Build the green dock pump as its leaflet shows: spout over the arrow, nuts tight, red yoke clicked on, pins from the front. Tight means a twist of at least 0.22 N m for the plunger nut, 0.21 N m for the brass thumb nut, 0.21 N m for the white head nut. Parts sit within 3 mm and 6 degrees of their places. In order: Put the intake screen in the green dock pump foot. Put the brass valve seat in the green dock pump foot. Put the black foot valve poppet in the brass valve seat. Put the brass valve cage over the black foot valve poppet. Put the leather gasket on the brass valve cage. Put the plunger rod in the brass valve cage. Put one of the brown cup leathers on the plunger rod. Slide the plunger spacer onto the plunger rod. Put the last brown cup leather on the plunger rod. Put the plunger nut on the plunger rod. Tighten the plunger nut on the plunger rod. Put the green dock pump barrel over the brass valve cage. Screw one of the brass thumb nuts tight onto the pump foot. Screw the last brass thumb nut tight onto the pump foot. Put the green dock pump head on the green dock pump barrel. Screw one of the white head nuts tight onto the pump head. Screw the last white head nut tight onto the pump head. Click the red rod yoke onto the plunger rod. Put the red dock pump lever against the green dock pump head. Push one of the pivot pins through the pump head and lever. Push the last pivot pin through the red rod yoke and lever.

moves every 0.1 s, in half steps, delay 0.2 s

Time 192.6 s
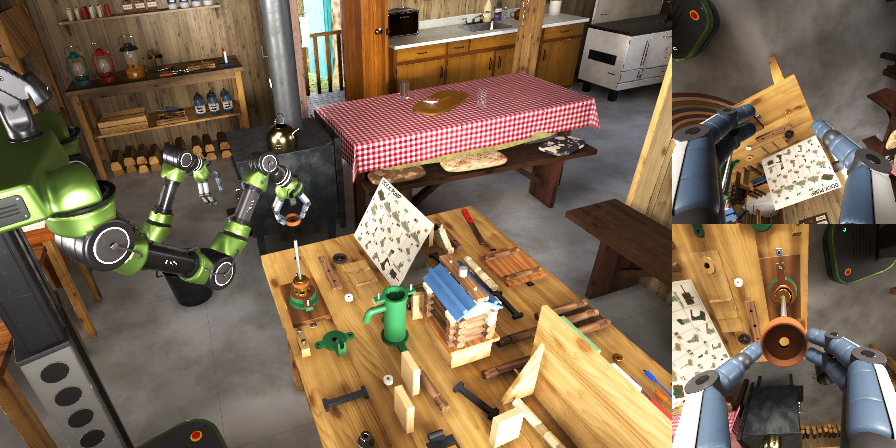C533 R448699579496599511405500469047t500468646i512533647m488530646e395696510 L370703638525596513521481596062t500540645i512461646m488461647e317719570

hold
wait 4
R500498496 L500498496
R500498494 L502498495
hold
hold
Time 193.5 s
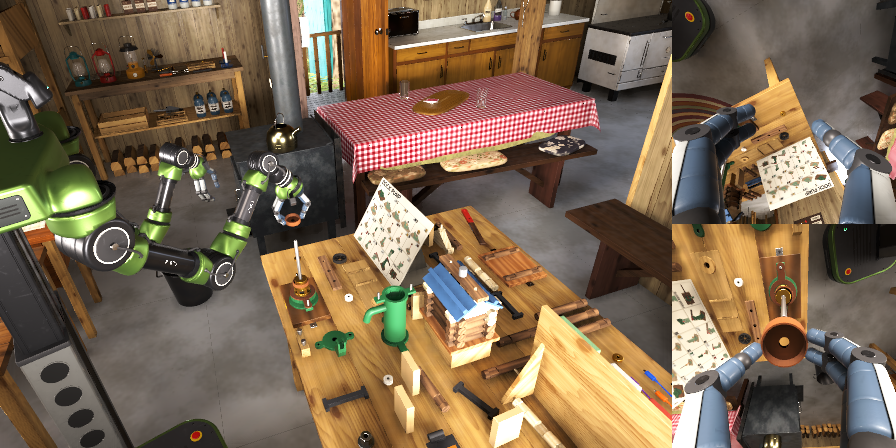C533 R448699579497599512405500469047t500468646i512533647m488530646e395697510 L368702639525596516519479596062t500540645i512461646m488461647e317719571

R500500496
hold
hold
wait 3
R500528494
R498556490
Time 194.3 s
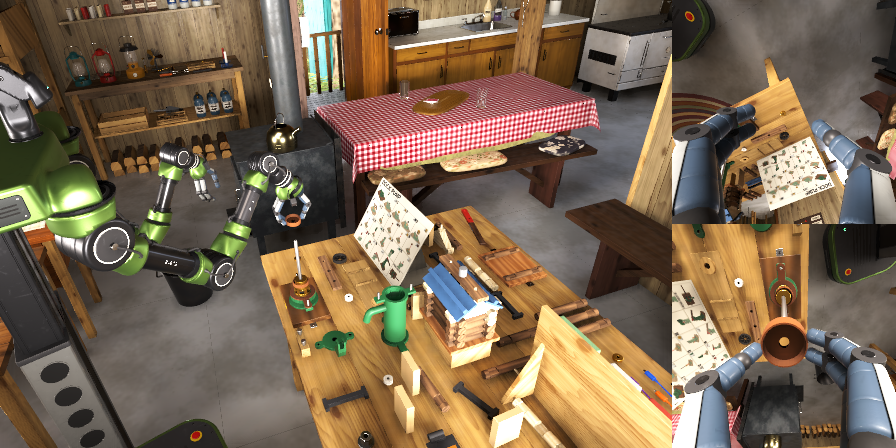C533 R448699579496599512405500469047t500468646i512533647m488530646e395697510 L368702639525596516519479596062t500540645i512461646m488461647e317719571

R500580487
R498586488
R499578492500500500500
R498568494
R499550496
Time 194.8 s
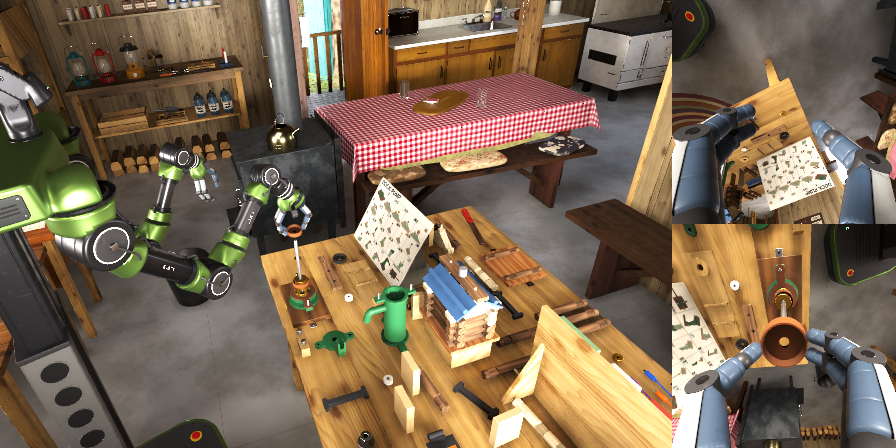C533 R448710577496599512405500469047t500468646i512533647m488530646e393701506 L368702639525596516519479596062t500540645i512461646m488461647e317719571

R499538496
R499532496502500499500
R500534496505500502500
R502550493517500506500
R502568489529500510500
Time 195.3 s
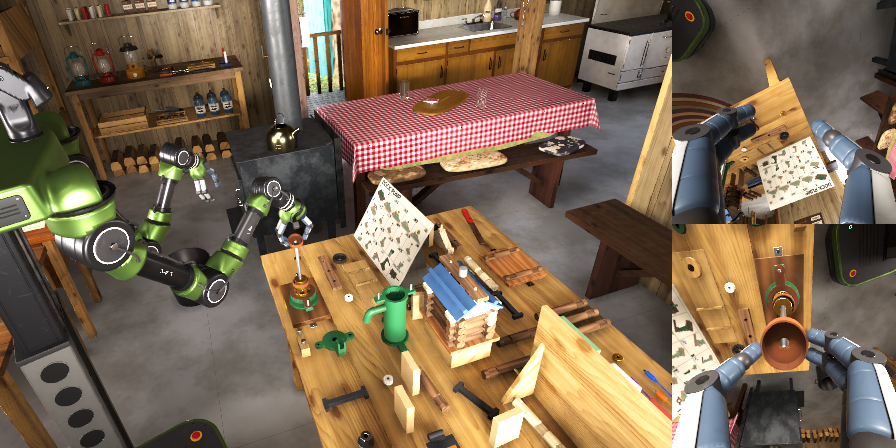C533 R448720577496599512405500469046t500468646i512533647m488530646e390705502 L368702639525596516519479596062t500540645i512461646m488461647e317719571

R501586487538500511500t500501500
R501594487540500511500
R501604491531500508500
R500612494
R497610499
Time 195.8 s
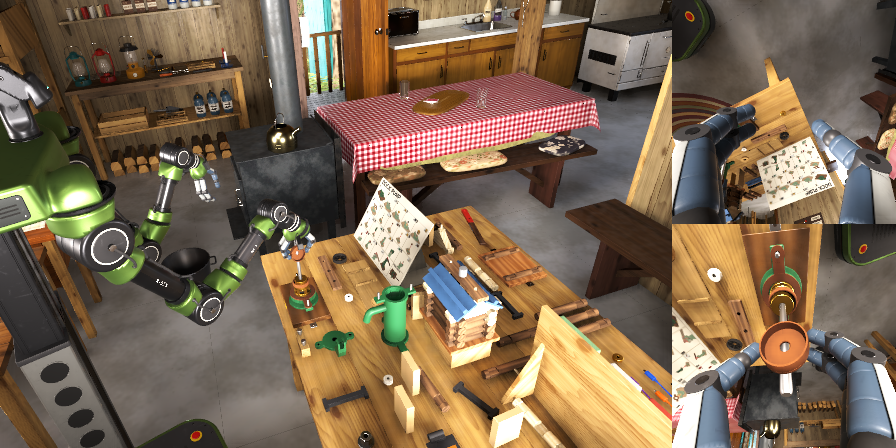C533 R448734576490595530405500469047t500468646i512533647m488530646e387711492 L368702639525596516519479596062t500540645i512461646m488461647e317719571

R497600499
R498580501
R499562498
R499544496
R499532496
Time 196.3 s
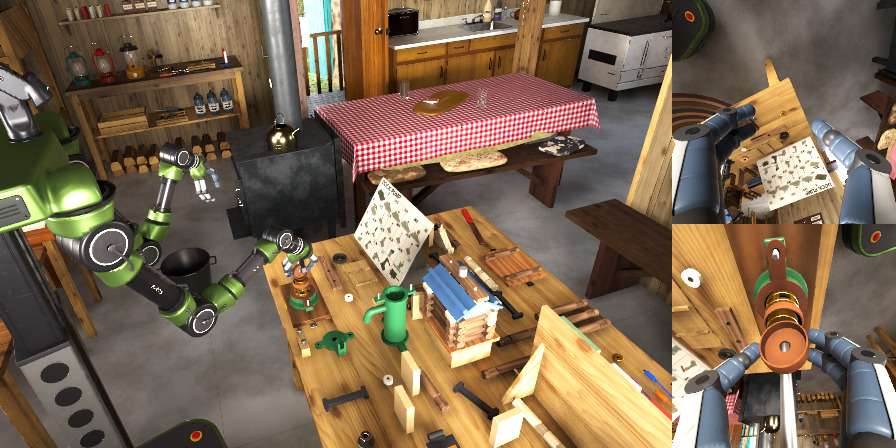C533 R448754577489593535405500469047t500468646i512533647m488530646e383715486 L368702639525596516519479596062t500540645i512461646m488461647e317719571

hold
R499510498
hold
Ri500498500
hold
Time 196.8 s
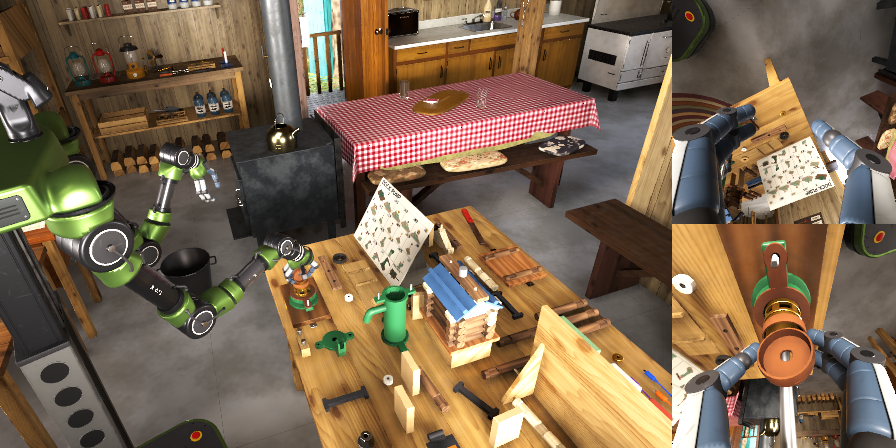C533 R448759576489593535405500469046t500468646i512532647m488530646e383716485 L368702639525596516519479596062t500540645i512461646m488461647e317719571

hold
hold
Ri500499500
hold
Rt500499500i500501500m500501500
Rt500497500i500503500m500503500
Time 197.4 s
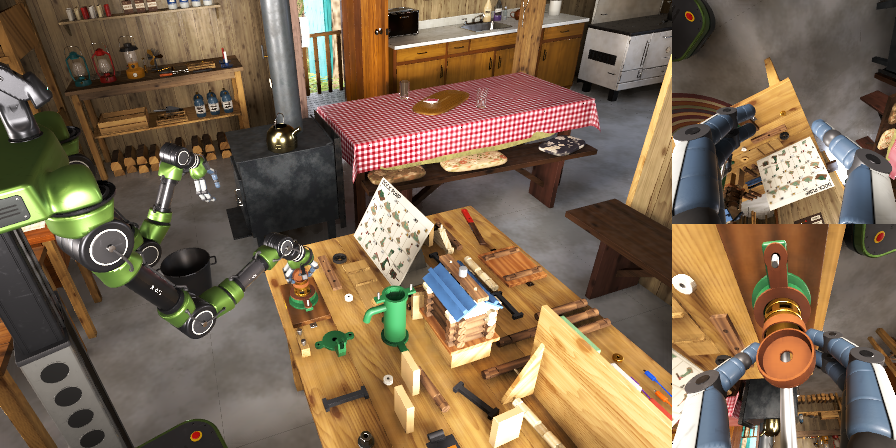C533 R448759576489593535405500469045t500468646i512531647m488530646e383716485 L368702639525596516519479596062t500540645i512461646m488461647e317719571

Rt500496500i500504500m500504500
Rt500495500i500505500m500505500
Rt500489500i500511500m500512500
Rt500487500i500512500m500513501
hold
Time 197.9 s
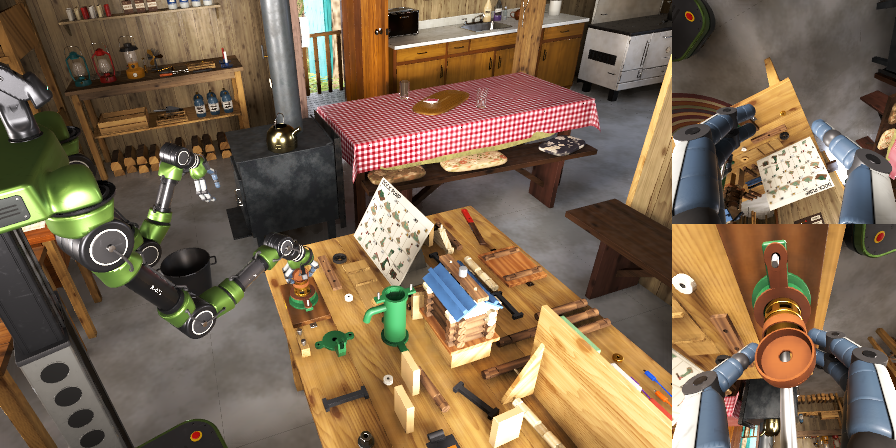C533 R448759576489593535405500469054t500464646i512536647m488534646e383716485 L368702639525596516519479596062t500540645i512461646m488461647e317719571

Rm500506500
hold
hold
hold
hold
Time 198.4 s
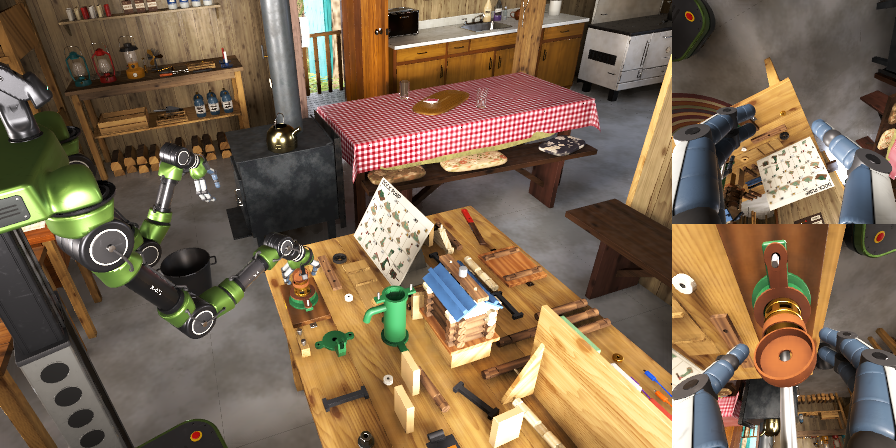C533 R448759576489593535405500469078t500452646i512546647m488547647e383716485 L368702639525596516519479596062t500540645i512461646m488461647e317719571

R501484487
R504470475
R508458465
R511452455
R516444445501500502500
R520440435500506506500
R521448441506524528500
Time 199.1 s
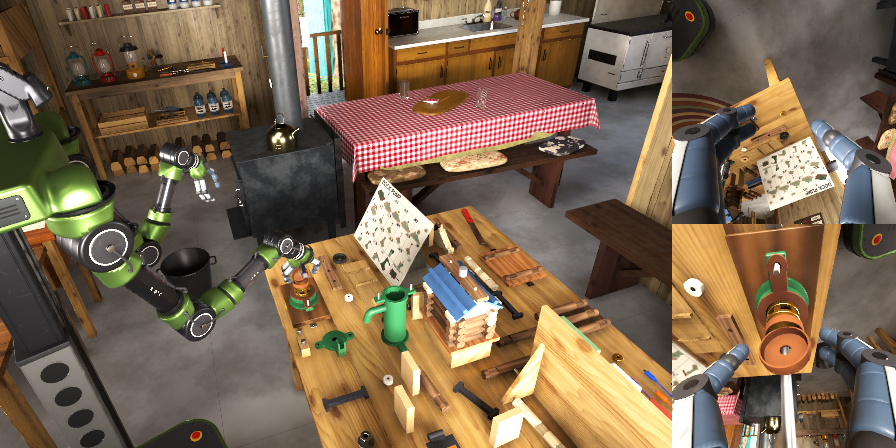C533 R450754572489593535405500469078t500452646i512546647m488547647e382717483 L368702639525596516519479596062t500540645i512461646m488461647e317719571

R519462453509546554500
R513478467513564576500
R510490475512574589500
R508498480510580595500
R504504482505582599500
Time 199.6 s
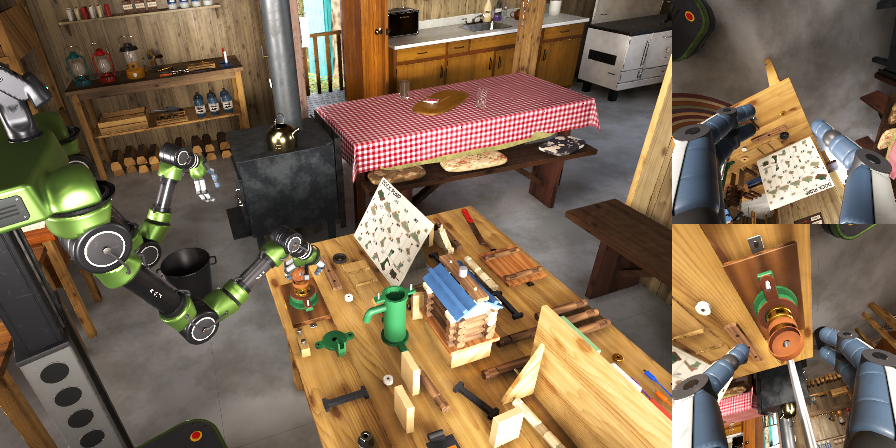C533 R453745563477587543403480487078t500452646i512546647m488547647e387716481 L368702639525596516519479596062t500540645i512461646m488461647e317719571

R502510482500582598500
R498514484497580599500
R494520485493578601500
R491524488491576602500
R489528493489576602500
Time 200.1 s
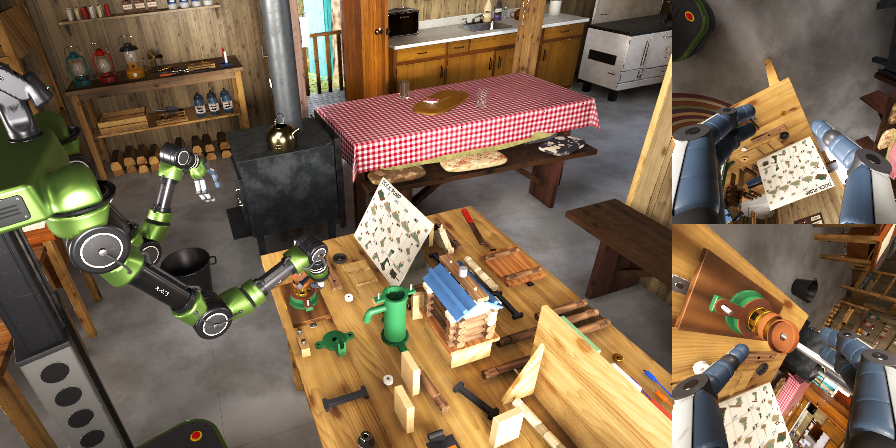C533 R453746560456562565440426531078t500452646i512546647m488547647e396712481 L368702639525596516519479596062t500540645i512461646m488461647e317719571

R486530497487574603500
R485530501486572601500
R488528507486570599500
R491524510487564592500
R494520513488556583500
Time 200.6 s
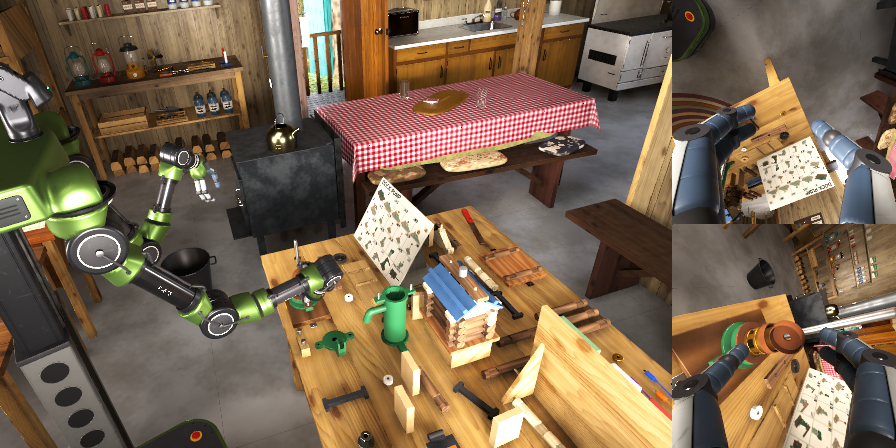C533 R451751560461538584520414548078t500452646i512546647m488547647e401710479 L368702639525596516519479596062t500540645i512461646m488461647e317719571

R499514513492548571500
R499510513494538558500
R499506509495524538500
R499502503
hold
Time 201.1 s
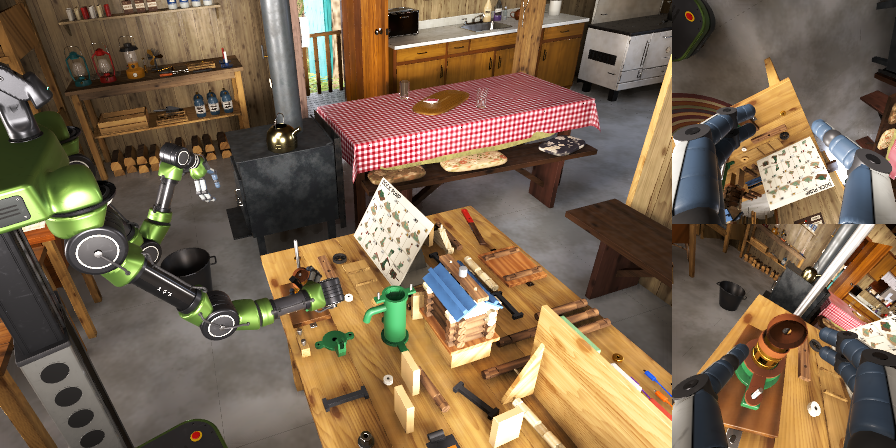C533 R451755563477527594576445535078t500452646i512546647m488547647e402710478 L368702639525596516519479596062t500540645i512461646m488461647e317719571

R499498498501502502500
hold
hold
hold
hold
